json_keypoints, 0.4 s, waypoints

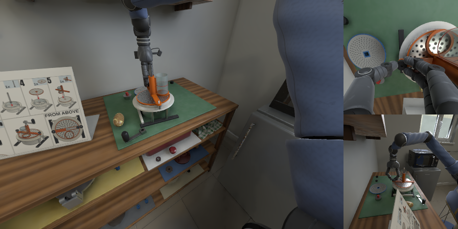R 775 -12 142, 0 1 -100, -100 -9 0, 13, tips 0 -19 175, 15 17 177, -15 18 177. Base. Camera 142 -20 387, 78 -15 -61, -20 -98 0
{"arm": {"points": [774.4, -13.4, 262.2, 791.4, -10.2, 142.3, 758.1, -13.2, 142.2], "thumb": [0.0, -18.6, 174.9], "index": [15.2, 16.8, 176.7], "middle": [-15.2, 18.0, 177.3]}, "base": [0.0, 0.0, 0.000]}

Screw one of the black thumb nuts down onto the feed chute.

{"arm": {"points": [772.5, -13.8, 264.0, 782.6, -16.9, 144.1, 764.1, -8.3, 144.0], "thumb": [0.0, -0.8, 166.8], "index": [15.2, 3.0, 171.1], "middle": [-15.2, 3.0, 170.5]}, "base": [0.1, 0.0, 0.000]}
